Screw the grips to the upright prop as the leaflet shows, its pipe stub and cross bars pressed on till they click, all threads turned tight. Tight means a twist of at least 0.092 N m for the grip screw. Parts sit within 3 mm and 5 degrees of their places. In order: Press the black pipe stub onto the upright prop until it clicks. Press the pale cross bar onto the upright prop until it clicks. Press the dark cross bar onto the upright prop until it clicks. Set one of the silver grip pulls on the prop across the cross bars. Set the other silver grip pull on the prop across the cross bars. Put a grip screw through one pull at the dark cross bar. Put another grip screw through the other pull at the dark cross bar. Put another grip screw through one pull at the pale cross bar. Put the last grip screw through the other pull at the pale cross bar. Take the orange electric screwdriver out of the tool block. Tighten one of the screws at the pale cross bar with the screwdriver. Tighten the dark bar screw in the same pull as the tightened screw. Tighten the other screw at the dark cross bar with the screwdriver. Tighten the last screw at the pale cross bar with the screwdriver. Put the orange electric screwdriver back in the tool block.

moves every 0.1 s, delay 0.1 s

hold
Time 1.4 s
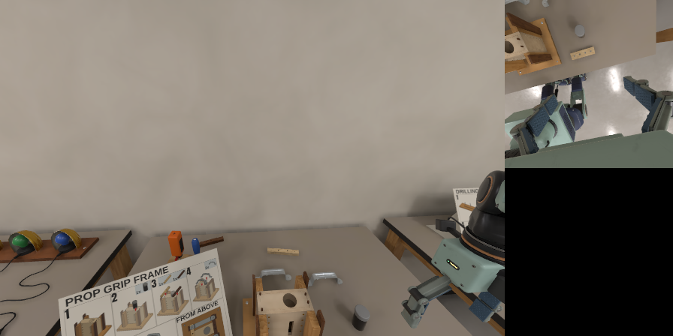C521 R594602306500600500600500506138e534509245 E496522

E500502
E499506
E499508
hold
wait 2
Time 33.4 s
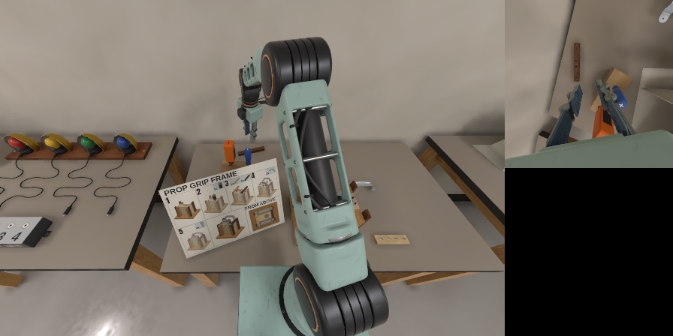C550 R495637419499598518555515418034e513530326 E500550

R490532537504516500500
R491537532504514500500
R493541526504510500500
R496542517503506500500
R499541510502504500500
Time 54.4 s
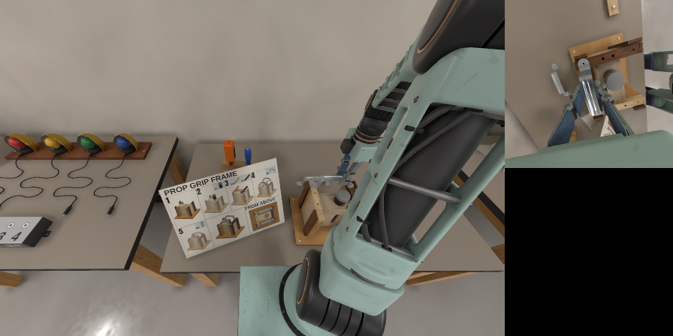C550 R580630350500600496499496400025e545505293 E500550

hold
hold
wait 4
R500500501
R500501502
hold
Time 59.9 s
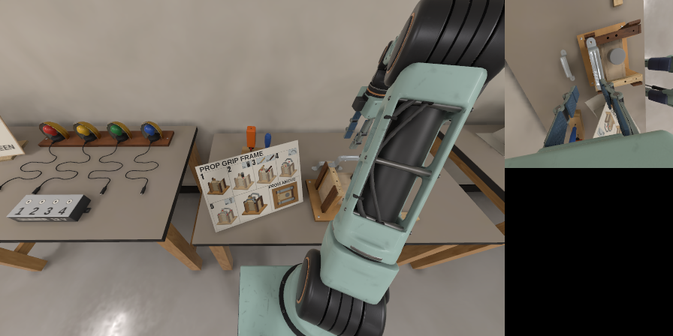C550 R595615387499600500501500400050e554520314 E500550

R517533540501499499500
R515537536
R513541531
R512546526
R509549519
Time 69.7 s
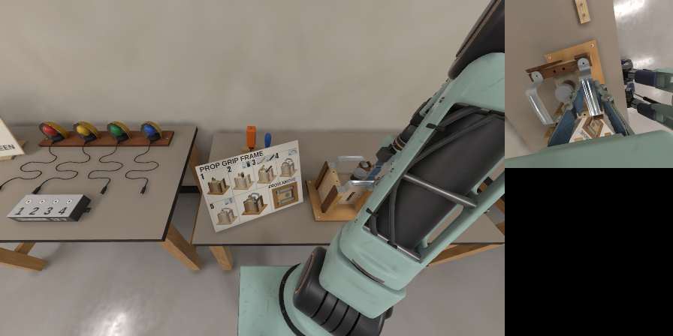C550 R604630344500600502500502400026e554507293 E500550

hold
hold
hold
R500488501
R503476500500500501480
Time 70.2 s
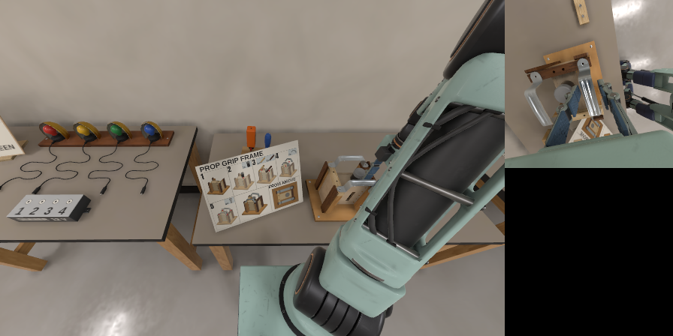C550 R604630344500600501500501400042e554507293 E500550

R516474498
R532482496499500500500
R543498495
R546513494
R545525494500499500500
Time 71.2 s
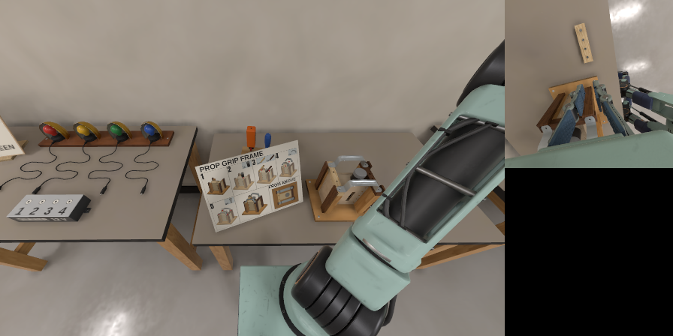C550 R642642339499600500501500400022e578524302 E500550

R527545497
R522547497
R515546498
R509544500500499499500
R504534500
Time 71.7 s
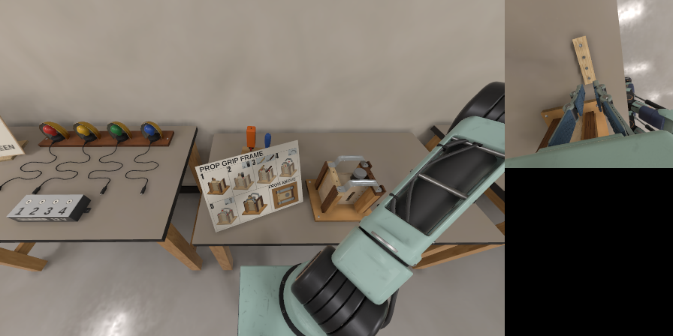C550 R653666337499600500502500400022e591542307 E500550

R501521500
R500509500
hold
hold
hold
R498508500500502500500
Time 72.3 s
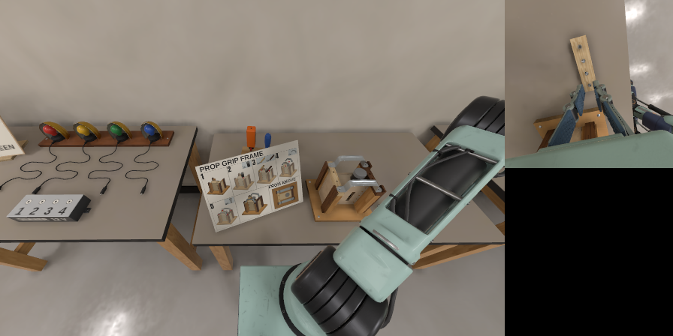C550 R653672337500600500502500400022e593545308 E500550

R497517499
R498519499500501500500
R499514500
R500507500
hold
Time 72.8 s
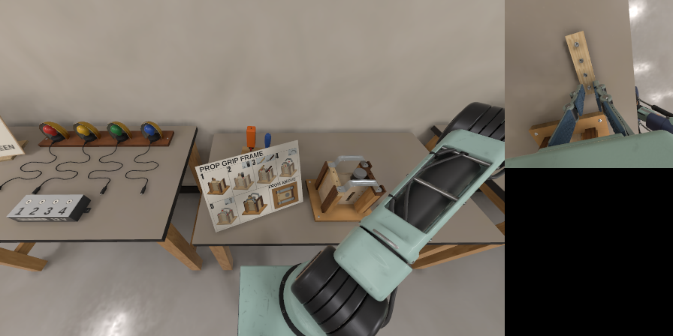C550 R652679337500600500500500400022e594548310 E500550

R500500500
hold
R500500500500501500478
hold
R500500500500500500500
hold
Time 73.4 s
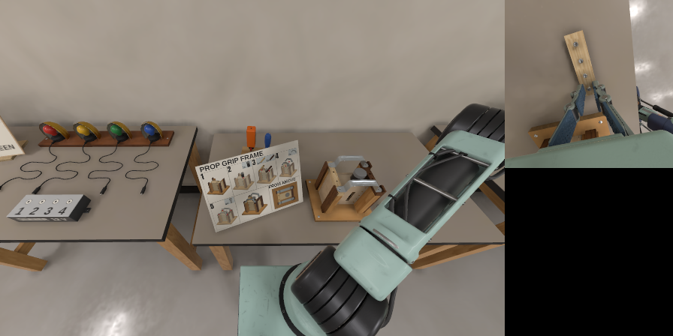C550 R652680337500600500499500400010e595549310 E500550

hold
hold
hold
hold
R500487500
R499471500
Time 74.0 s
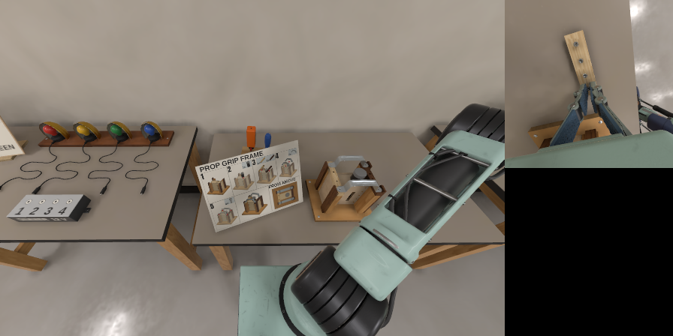C550 R652679337500600500500500400008e594547309 E500550

R498457500
R497450501
R494446501
R489446502
R479451505
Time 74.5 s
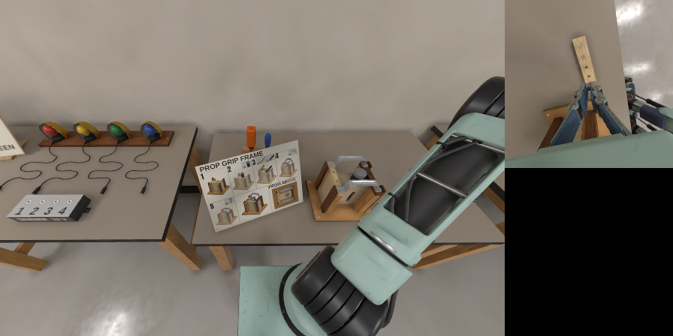C550 R651657337500600500500500400008e587535306 E500550

R470457506e472469489
R462461508
R457466508
R455469509
R456472509
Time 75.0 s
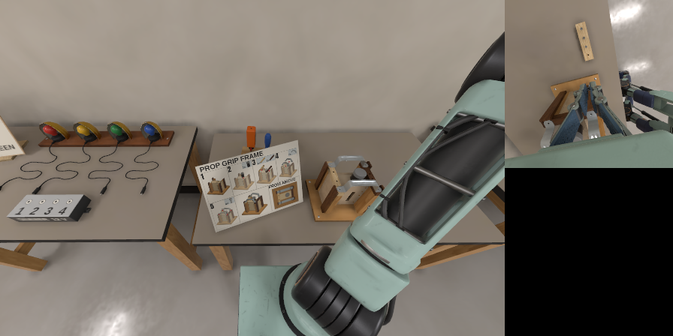C550 R631632342501600500500500400008e566515299 E500550

R463487508
R472504506500500501500
R485515503
R495517501
R500511500
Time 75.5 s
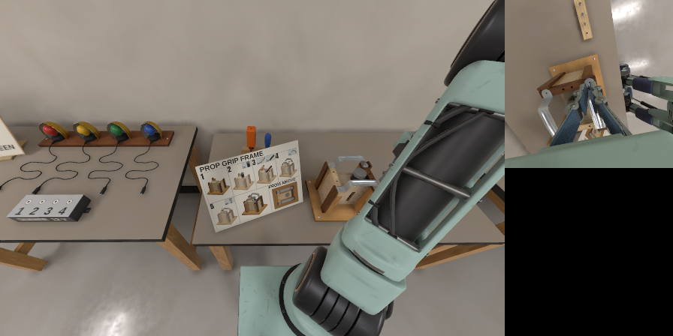C550 R617629345500600500500500400008e560511297 E500550

hold
hold
hold
hold
R500501500
R500503500
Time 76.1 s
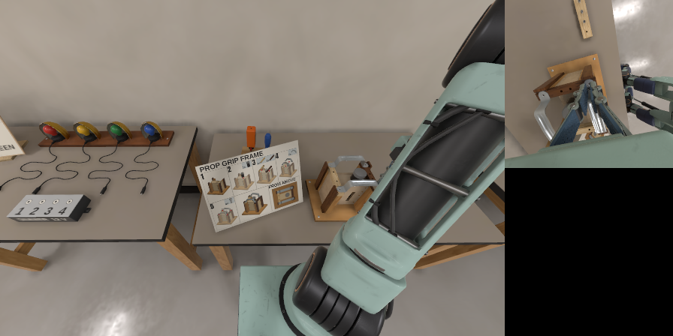C550 R617632345500600500500500400008e561512298 E500550

R500505500
R500506500
R500505500
R500505500
R500505500
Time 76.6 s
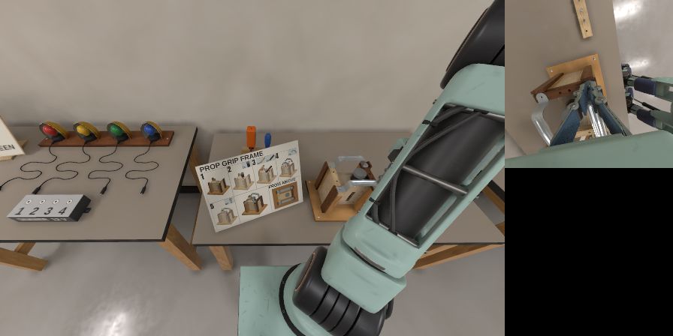C550 R617635345500600500500500400008e561513299 E500550

R500505500
R500505500
R500500500
hold
hold
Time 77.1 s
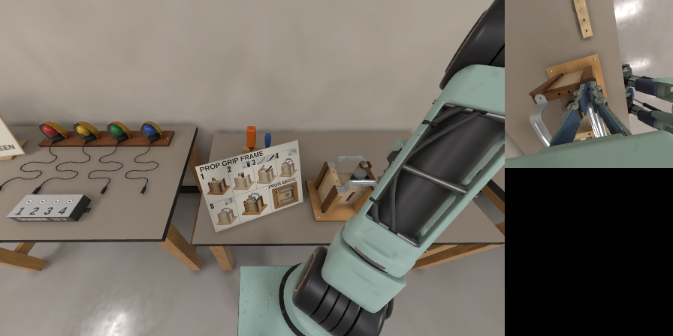C550 R617636345500600500500500400008e562513300 E500550

hold
hold
hold
R500500500500500500514
hold
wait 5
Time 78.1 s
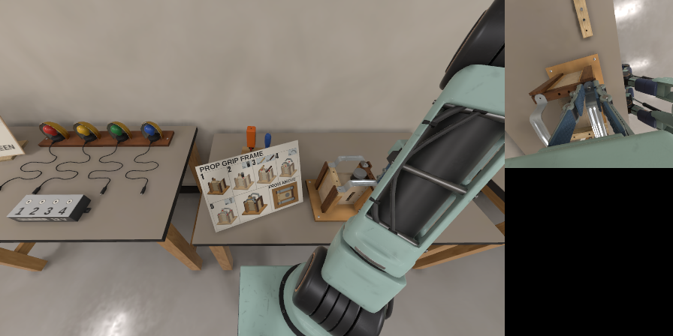C550 R617636345500600500500500400022e562513300 E500550

hold
R500486500
R502473500
R510469498
R520479497
R532502495
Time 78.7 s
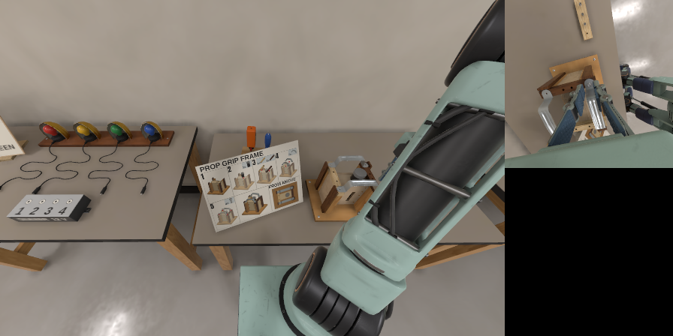C550 R620626344500600500500500400022e561511296 E500550

R537527494
R540540494
R539540494500500499500
R538540493
R538541493
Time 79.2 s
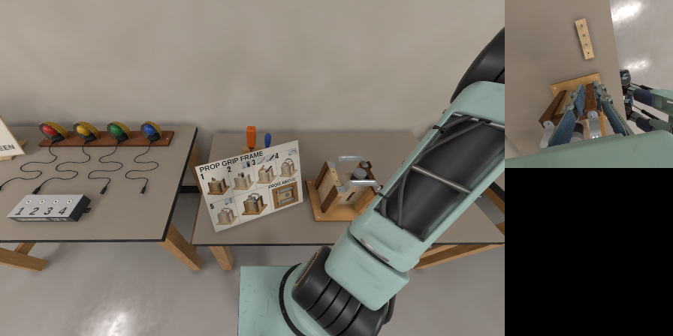C550 R640641341499600500500500400022e578525304 E500550

R538542494
R536543495
R529544496
R522544497
R512535498
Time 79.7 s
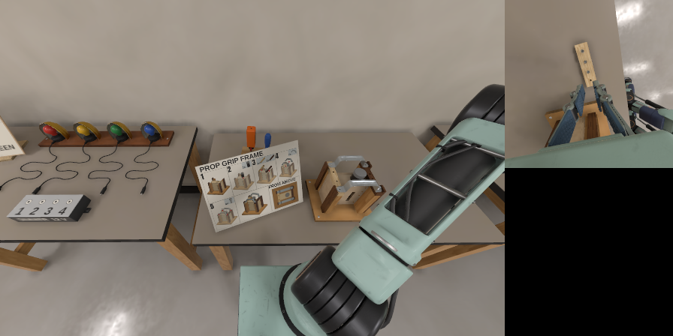C550 R656662338499600500500500400022e592541307 E500550

R504523500
R501510501
R500504500
hold
hold
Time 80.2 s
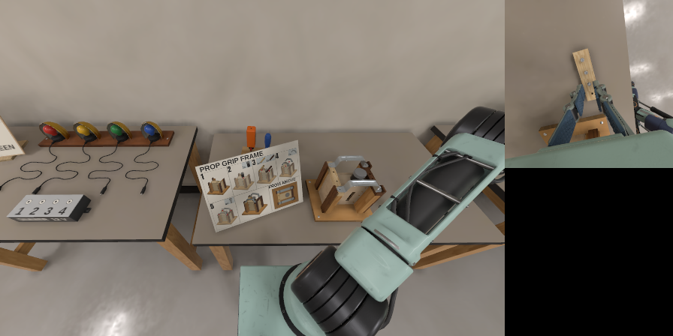C550 R660673337500600500500500400022e596549308 E500550

hold
hold
R500507501
R500515501
R500517500
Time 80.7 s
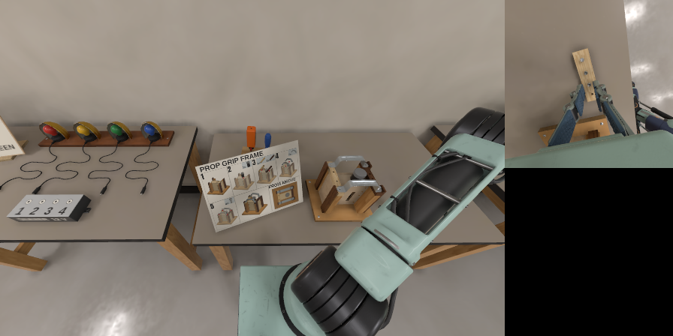C550 R660676337500600500500500400022e597551309 E500550

R500514499
R500507500
R500503500
hold
hold
R499500500500500500478
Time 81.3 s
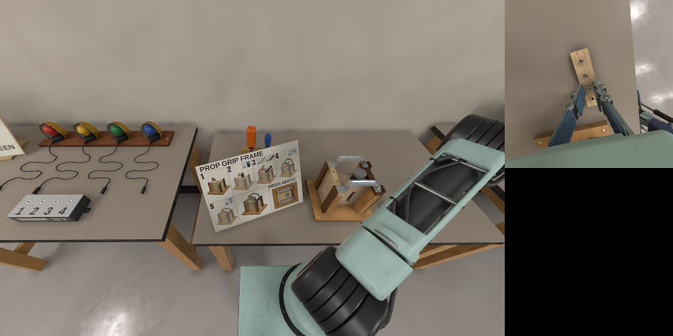C550 R660680337500600500500500400022e598554309 E500550

hold
hold
hold
hold
hold
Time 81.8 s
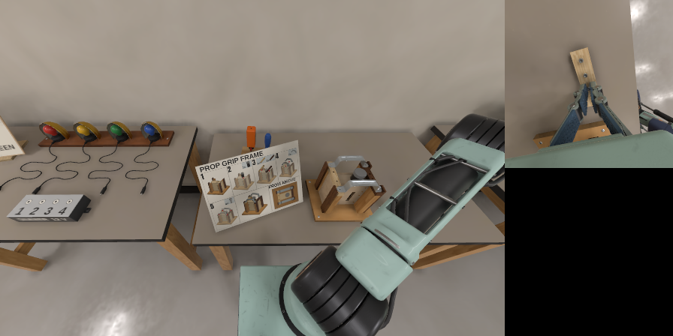C550 R660680337500600500500500400008e598553309 E500550

hold
hold
R500488500
R500474500
R498460502
R495454505
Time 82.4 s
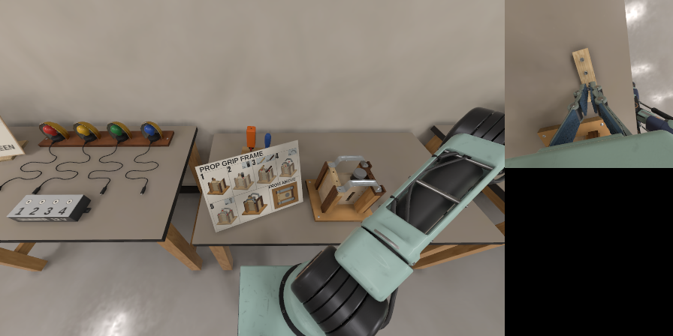C550 R659672337501600500500500400008e596550308 E500550

R488453510
R481455516
R475461522
R471466525
R469469527
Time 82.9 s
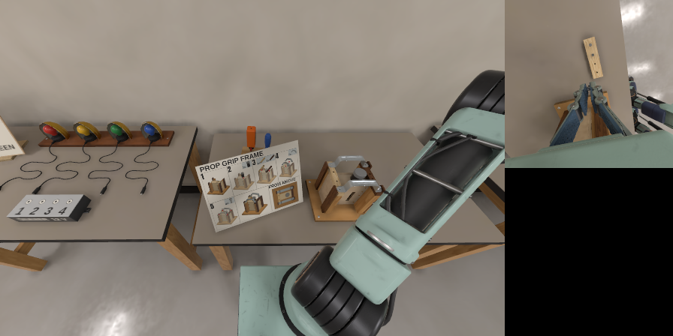C550 R650649346501600500500501400008e585535308 E500550

R468469528
R468470528
R467471528
R468471528
R468471528
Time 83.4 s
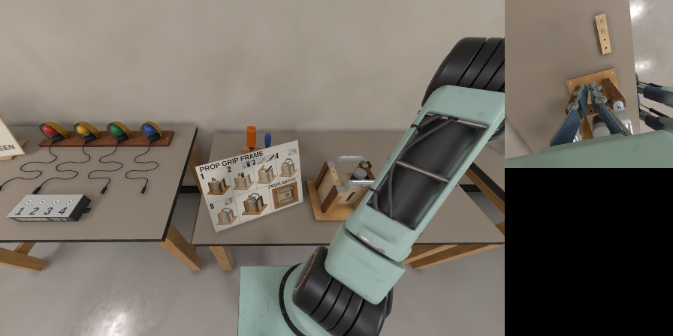C550 R633632361501600500500500400008e571526310 E500550

R467473528
R467479529
R475501522
R485523513
R494528506
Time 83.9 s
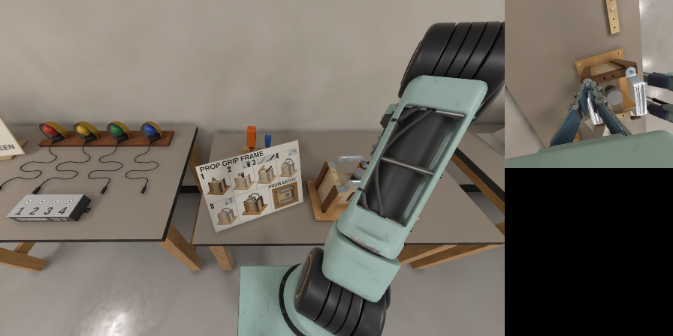C550 R617627375501600500500500400008e562524314 E500550

R498520502
R499509500
R500503500500499500500
hold
hold
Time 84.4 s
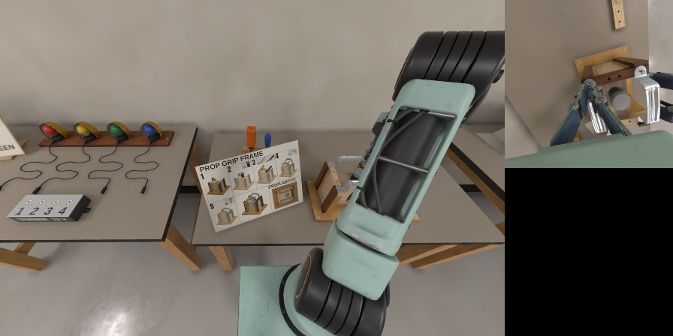C550 R616632375500600500500500400008e562525316 E500550

hold
R501501500
R501503500
R501505499
R500505499
R500505500
R500505500
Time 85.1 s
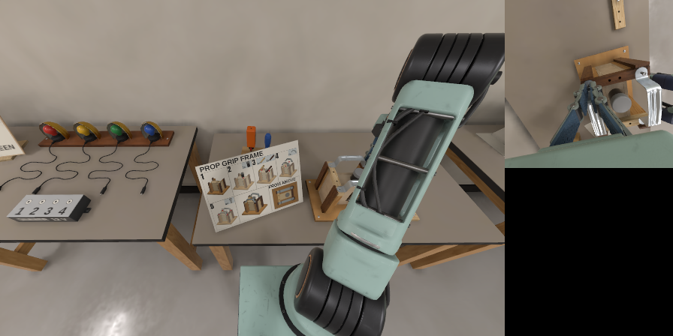C550 R617634375500600500500500400008e563526317 E500550

R500505500
R500505500
R500507500
R500500500
hold
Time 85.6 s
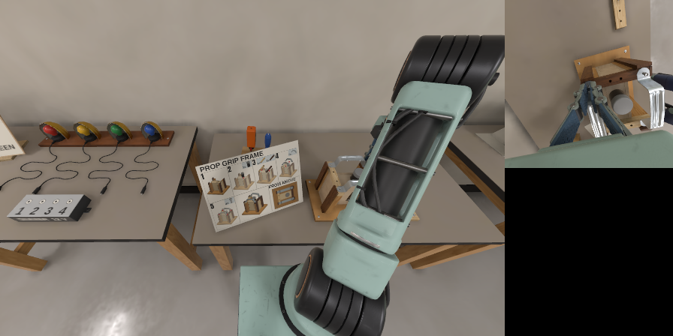C550 R617635375500600500500500400008e563526317 E500550

hold
hold
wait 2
R500500500
R500498500
R499497500
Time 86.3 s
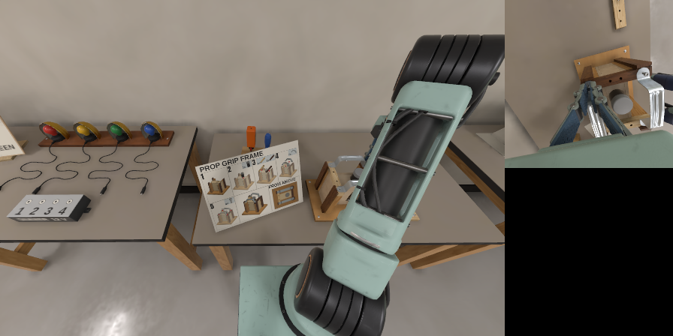C550 R617635375500600500500500400008e563526317 E500550

R499500500
R500504500
R500506500
R500500500
hold
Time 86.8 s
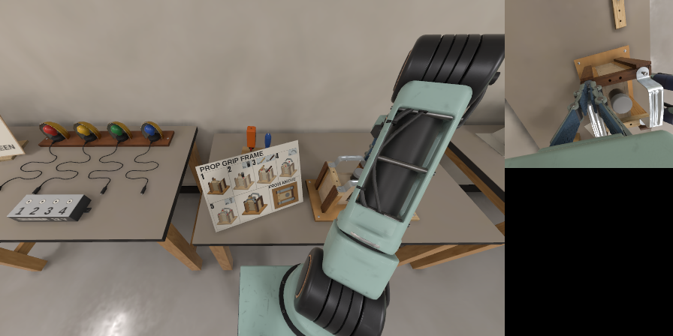C550 R617635375500600500500500400008e563526317 E500550

hold
hold
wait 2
R501500500
hold
R501500500
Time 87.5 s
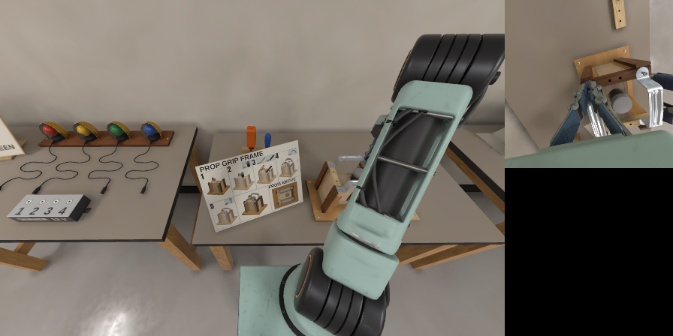C550 R617635375500600500500500400008e563526317 E500550

R501502500
R501504500
R500505500
R500500500
hold
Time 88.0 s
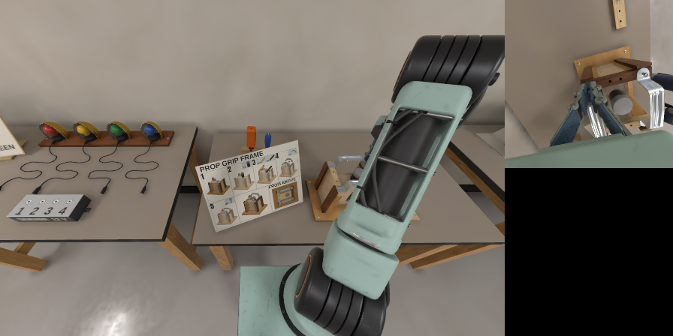C550 R617635375500600500500500400008e563526317 E500550

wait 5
R500501500
R500502500
R500503500
hold
hold
hold
hold
R499502501
R500502501
R501503500
hold
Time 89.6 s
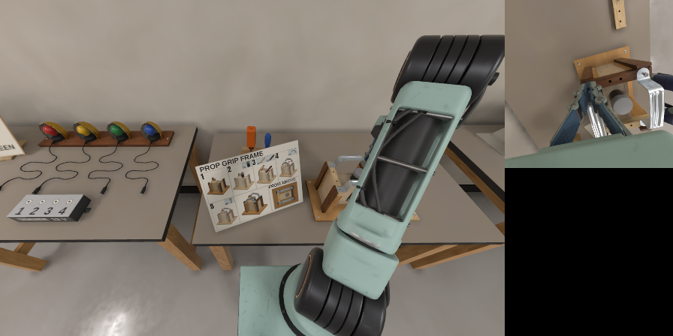C550 R617635375500600500500500400008e563527317 E500550

hold
R501502499
R500502498
hold
R499503499
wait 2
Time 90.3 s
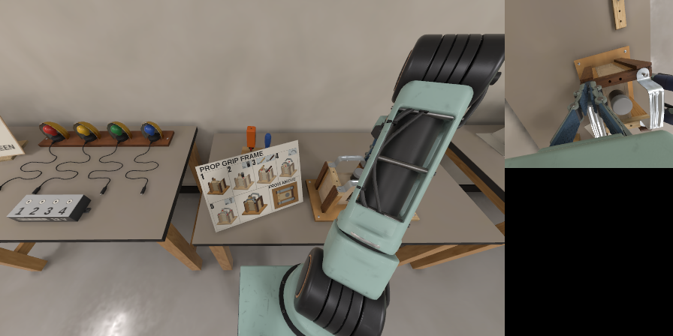C550 R617635375500600500500500400008e563526317 E500550

R498502500
R498502501
R499503502
hold
R500502503
R501502503
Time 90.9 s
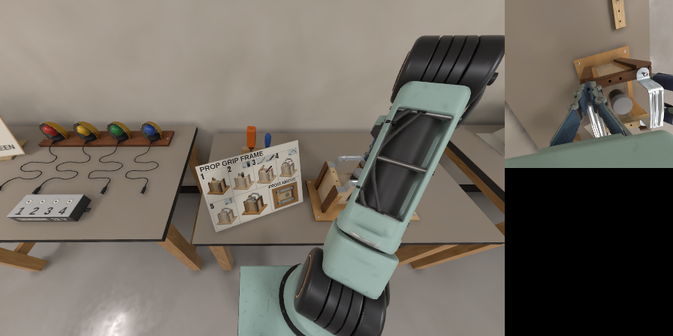C550 R617635375500600499500499400008e563527317 E500550

R501503503
R502503502
R503502501
R503502500
R502503499
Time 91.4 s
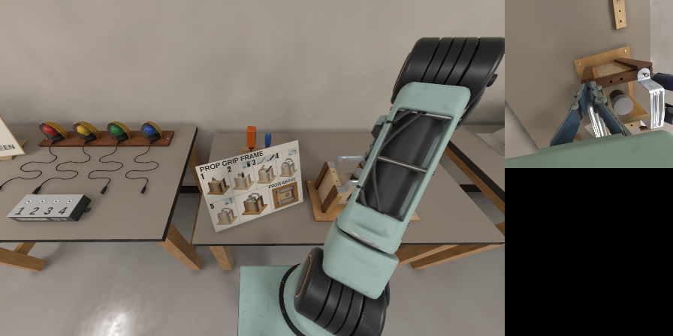C550 R617635376500600499500500400008e564527317 E500550

R501502498
R501502497
R501503496
R500502496
hold
